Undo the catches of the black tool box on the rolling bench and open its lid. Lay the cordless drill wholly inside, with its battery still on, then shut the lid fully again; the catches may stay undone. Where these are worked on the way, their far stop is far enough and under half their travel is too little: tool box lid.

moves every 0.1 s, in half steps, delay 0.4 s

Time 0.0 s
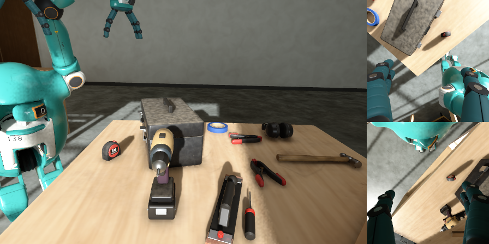C519 R375492439501600500572500569126t500425646i512574647m488574647e315470412 L440492496501600500428501430126t500575645i512426647m488426647e377471480

hold
R486504486 L504518506505496498500e500514478
R466510466 L510546514514490492500e504538444
R446516445 L513568518521486489500e508562422
R432520431 L516580521527482487500
R427522427 L519584524528480487500
R426518431e421520444 L519582529528480487500e514582430
R424520430e419524450 L519586529529480485500
R426522429e423530454 L520586527527482485500
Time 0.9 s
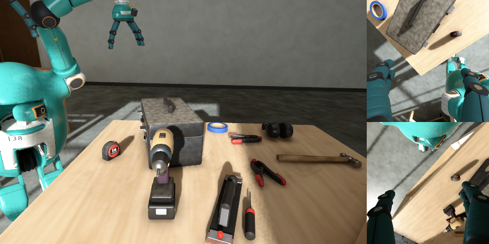C519 R366495430501600500572499569126t500425646i512574647m488574647e307471405 L443503500506599512435513425126t500575645i512426647m488426647e378478470

R427522427e421532461 L518588526528480487500
R428520430e416526479 L518586526528480487500
R436518437e422520492 L519588529527480485500
R446514450e437516497 L519588529527480485500
R467508468e461508502 L517578523526484488500
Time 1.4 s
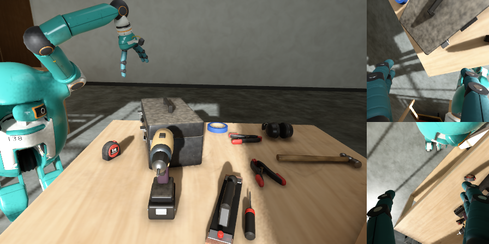C519 R345501410501600500572499569126t500425646i512574647m488574647e286478389 L448527508514591539453541422126t500575645i512426647m488426647e380500452

R488504487e484502503 L516568521521486491500
L511546515514490492500
L504518506
hold
hold
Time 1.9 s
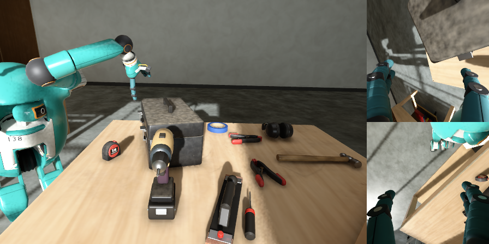C519 R331505397501600500572499569126t500425646i512574647m488574647e267484386 L453549516515576563473565429126t500575645i512426647m488426647e383525443

L500502500
L502514501
L503526503
L501526503
L499524502
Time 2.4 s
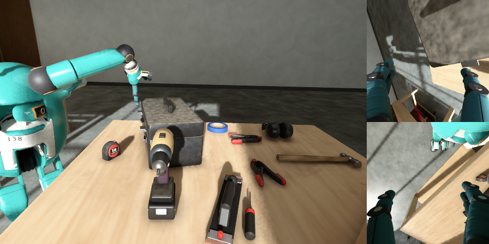C519 R331505397501600500572500569126t500425646i512574647m488574647e267483386 L454553517515573567477568431126t500575645i512426647m488426647e383532442

L500522500
L500520500
L500512500
hold
Lt500502499
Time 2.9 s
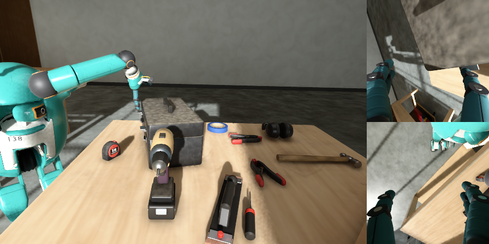C519 R331505397501600500572500569126t500425646i512574647m488574647e267483386 L454559518515573567477568431126t500575645i512426647m488426647e383536441

R502500501 Lt500503499
L499510502
L484516498t500504499
L467526496t500505498
L465536495
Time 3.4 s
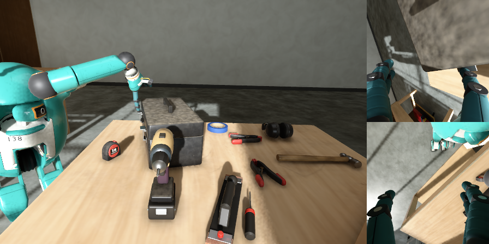C519 R331505397501600500572500569126t500425646i512574647m488574647e267483386 L454560517515574565476567430126t500573646i512426647m488426647e383536441

L472540494t500504498
L479542494t500503499e467524498
L484538492503498499500t500501499e464488499
L491506469e456434503
L499472442503502499500t500499500e452412508
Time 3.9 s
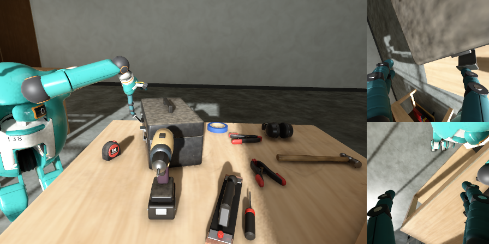C519 R331505397501600500572500569126t500425646i512574647m488574647e267484386 L447565516515574566476567430126t500576645i512426647m488426647e378540440

L516462423503504497500t500498501e469442508
L533462414501504498500
L542464413501504498500t500498501
L543466414501504498500
L542468413501504498500e525490501
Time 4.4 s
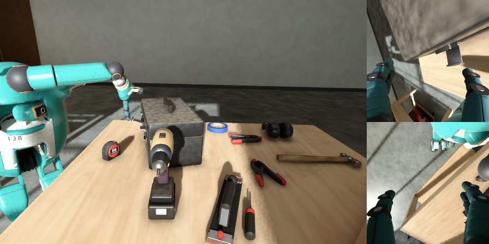C519 R331505397501600500572500569126t500425646i512574647m488574647e267483386 L445567507517572567476569432126t500578644i512426647m488426647e367531441

L542466413501504498500e535484503
L542472418501504498500e537490503
L539482425501504498500e537494503
L536496434e537500503
L531510447501502498500e535508503
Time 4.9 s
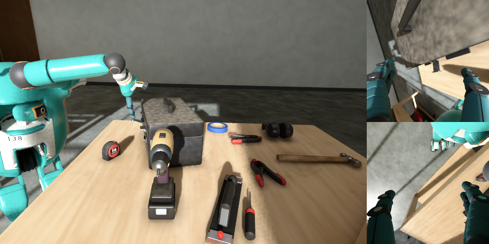C519 R331505397501600500572500569126t500425646i512574647m488574647e267483386 L457557482521571567475570433126t500576645i512426647m488426647e370528441

L521524467e521512501
L506534485
L489534494
L475528493
L468534494
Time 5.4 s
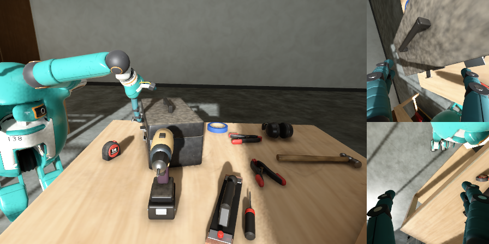C519 R331504397501600500572500569126t500425646i512574647m488574647e267483386 L466555464524570568475572435126t500576645i512426647m488426647e380528442

L470540495
L476542495
L479542499t500496500i500504500m500504500
L475532516t500495500i500505500m500505500e466500500
L468518539503500497500t500491500i500508500m500508500e458462503
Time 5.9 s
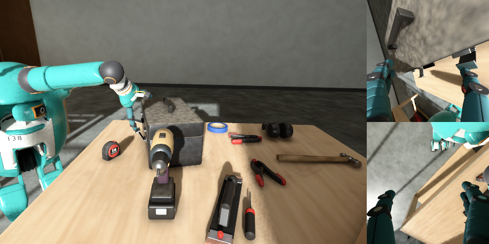C519 R331505397501600500572500569126t500425646i512574647m488574647e267483386 L461563462524571567474571434126t500575646i512426647m488426647e376532441

L476506568506498496500t500489500i500511500m500511500e461450507
L489502586508498497500t500490500i500511500m500511500e476464506
L502500580506500496500t500492500i500509500m500509500e492482503
L506498562505500498500t500495500i500504500m500504500e497494501
L502498535t500502500
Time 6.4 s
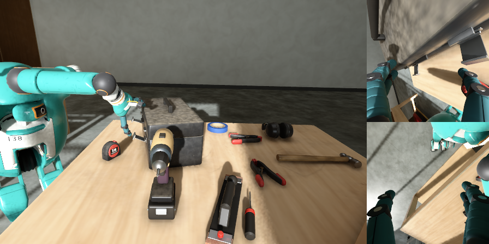C519 R331505397501600500572500569126t500425646i512574647m488574647e267483386 L454572467525569568475572436117t500568646i512433647m488433647e367532441

L500500511501500498500t500493502i500509501m500509501
Lt500499500i500502500m500502500
Lt500494500i500505500m500505500
L504500501t500501498i500497499m500497499
L519500507t500501499
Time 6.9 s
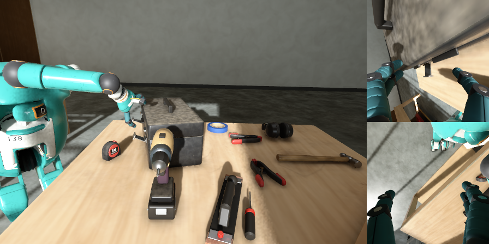C519 R331505397501600500572500569126t500425646i512574647m488574647e267483386 L454572484526565571477576439099t500559646i512443647m488443647e364527441

L531498514
L533494515502502501500i500499500m500499500
L526486510502504501500t500499500i500501500m500501500
L516474504503506499500i500501500m500501500e503482503
L506464500503510497500i500504500m500504500
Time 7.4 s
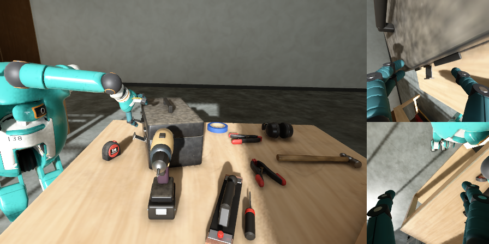C519 R331505397501600500572500569126t500425646i512574647m488574647e267483386 L456571485526565571478576438093t500556646i512446647m488446647e366528441

L508456497503514497500t500491501i500504501m500504501
L513452494504516495500t500483501i500510501m500510501
L515452495506518496500t500474499i500516500m500516500e485480505
L517450496506518496500t500474498i500516499m500516499
L516454497504518495500t500479497i500513499m500513499
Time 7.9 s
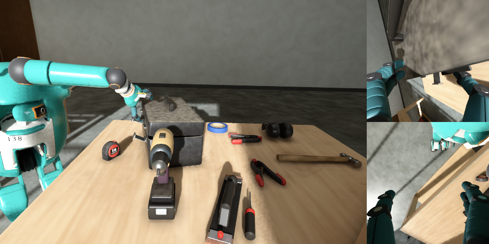C519 R331505397501600500572500569126t500425646i512574647m488574647e267483386 L461565487531563571474577442094t500558645i512447647m488447647e369525442

L515458499504518495500t500485497i500510499m500511499
L515462499503518497500t500491499i500503500m500508500
L518464498503518497500t500492499i500509499m500511499
L520466499503518497500t500499500i500503500m500501500
L518466498501518496500t500501500i500501500m500497500e496486505
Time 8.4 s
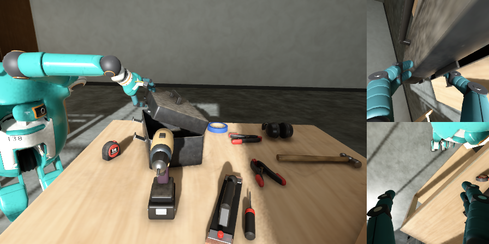C519 R331505397501600500572500569126t500425646i512574647m488574647e267483386 L465553485544559567468581451056t500535645i512464646m488460647e365520443

L520468499501518498500t500502500i500499500m500494500e496486505
L522470500501520498500t500500501i500501500m500501500
L525472501501520498500t500495500i500503500m500506500
L527476502501520498500t500489499i500507499m500511499e502484505
L527474502501522498500t500491498i500506499m500507499e504482506
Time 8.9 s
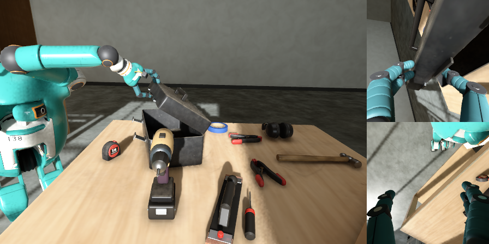C519 R331505397501600500572500569126t500425646i512574647m488574647e267483386 L470543485557556560462583459052t500535645i512466647m488464647e363516444

L528476504501522498500t500494499m500505499e505474510
L528474504501520498500t500496500i500504500m500504500e510466514
L528478506501518498500e512470513
L528482504501516498500t500496500i500503500m500503500e514482508
L528486504500512500500t500496500i500503500m500503500e524490505
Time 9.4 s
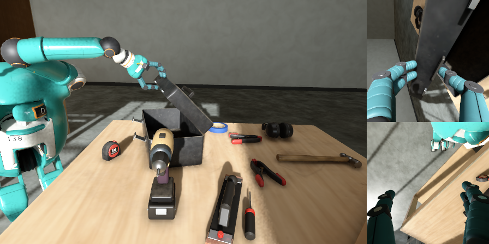C519 R331505397501600500572500569126t500425646i512574647m488574647e267483386 L477535485568555549456584468040t500528644i512471646m488471646e363510446

L530486505500510500500t500496500i500503500m500503500
L530490505500510500500i500503500m500503500
L531486508t500497500i500503500m500503500
L535492509501504498500t500496499i500504500m500504500
L538496508t500496499
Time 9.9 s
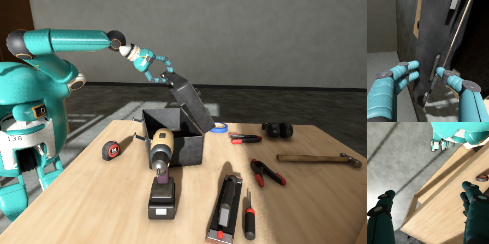C519 R331505397501600500572500569126t500425646i512574647m488574647e267483386 L485530486575554539452584476031t500524645i512475646m488475646e367504449

L540496507t500495499i500504499m500504499
L546494509t500495499i500504499m500504499
L550494508t500495499i500505499m500505499
L553494507t500501502i500500501m500497501
L555498508t500499500i500501500m500501500
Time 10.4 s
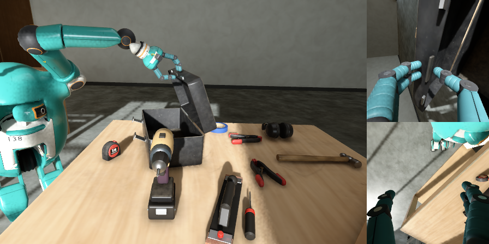C519 R331505397501600500572500569126t500425646i512574647m488574647e267484386 L495528488577553535451585478022t500519644i512480646m488480646e376500452

L556500511t500491496i500507498m500509497
L553502512t500486494i500510497m500513496
L550504510t500493497i500505498m500508497
L546504509t500504501i500496501m500501500
L538508508t500511503i500491502m500496501
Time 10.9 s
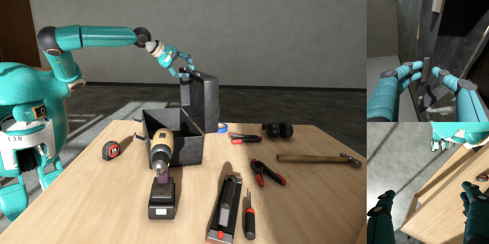C519 R331505397501600500572500569126t500425646i512574647m488574647e267484386 L509526491577553536451585478016t500515644i512483645m488480646e390500454

L532510506t500512503i500491502m500496501e529504513
L530512505t500510502i500493501m500496500
L528512506t500504501i500497500
L518508505t500501500
Lm500501500
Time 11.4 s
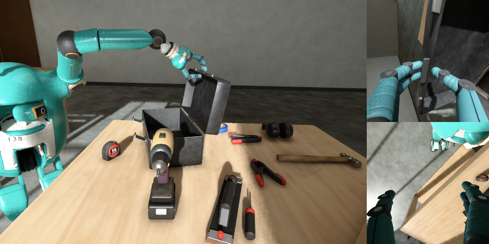C519 R331505397501600500572500569126t500425646i512574647m488574647e267484386 L522528494577553536451585478021t500518644i512481646m488478647e403503458

hold
L498500499
hold
hold
hold
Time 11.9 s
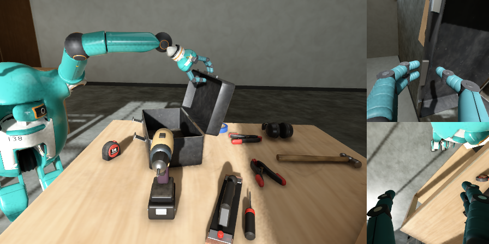C519 R331505397501600500572500569126t500425646i512574647m488574647e267483386 L527530495577553536452585478031t500524646i512477647m488476646e408504461

L501500498
hold
hold
hold
L482490495t500509500i500492500m500491500
L461478490t500513500i500487500m500487500
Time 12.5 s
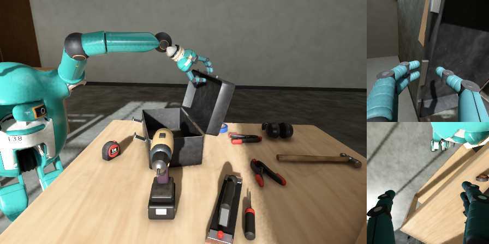C519 R331505397501600500572500569126t500425646i512574647m488574647e267483386 L527530494577553535452585478030t500524645i512477647m488477647e408504460

L440472484
L430478476498500499500t500502500i500498500m500498500e431478478
L437500457493504497500t500506500i500494500m500494500
L448524440486508492500t500508500i500492500m500492500
L459544427482508491500t500508500i500492500
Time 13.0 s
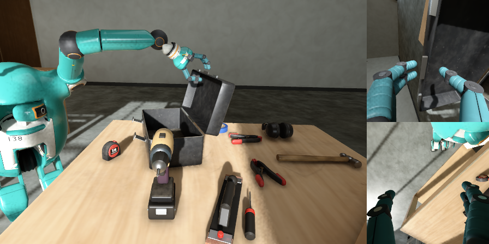C519 R331505397501600500572500569126t500425646i512574647m488574647e267483386 L521527493577553535452585478047t500533646i512468647m488469647e404503459

L467546419480510490500e444506483
L467550417478510490500e451504488
L467548419478510490500e451516483
L469548420478508490500e458528480
L467552417477506493500
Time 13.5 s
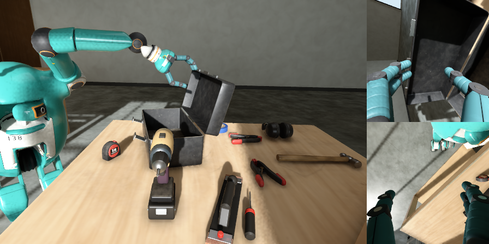C519 R331505397500600500572500569126t500425646i512574647m488574647e267483386 L506531477582551525456585471066t500542646i512459647m488459647e386501452

L467552419475504497500
L465550418475502499500
L464548420476500502500e465538485
L462548419474498505500e471538487
L463548417472498506500
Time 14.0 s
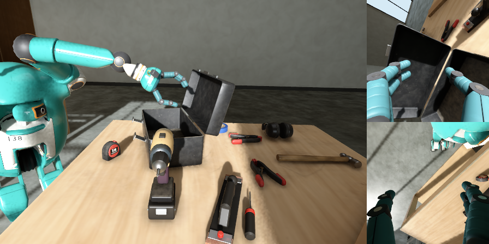C519 R331505397501600500572500569126t500425646i512574647m488574647e267483386 L497545454588547508460581457067t500543646i512458647m488458647e373507448

L463546417471496508500
L461548421472494513500
L461546421472492513500e486520497
L462546419469492514500e496502500
L462544419469492514500e497500501
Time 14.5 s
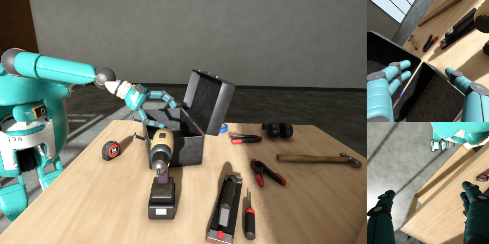C519 R331505397501600500572500569126t500425646i512574647m488574647e267484386 L487558431586550496459566437067t500543646i512458647m488458647e364518444

L461550421471492515500e501508498
L463546424471492515500e503506499
L468538437476494512500e505506498
L476524450479494509500e504502500
L485518473
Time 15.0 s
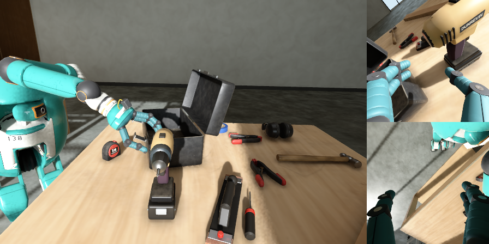C519 R331505397501600500572500569126t500425646i512574647m488574647e267483386 L476571409580559487457541419067t500543646i512458647m488458647e360524442

hold
hold
hold
L502500501
hold
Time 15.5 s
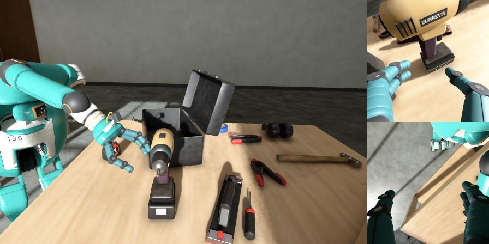C519 R331505397501600500572500569126t500425646i512574647m488574647e267483386 L470579396576562481459522412067t500543646i512458647m488458647e361527442

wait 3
L516510497493504489500
L531518492488506476500e508516497
L536524490485506471500e513528494
L537522486486508469500e519530494
L540522485486508469500e530536494
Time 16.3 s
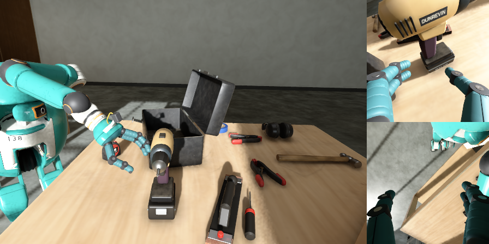C519 R331505397501600500572500569126t500425646i512574647m488574647e267483386 L470579395576561480459522412067t500543646i512458647m488458647e361527442

L542522484485506471500
L542516484488506476500
L543514482492506482500t500496500i500504500m500504500
L542508484494504487500t500488500i500512500m500512500
L538508484t500488500i500512500m500512500
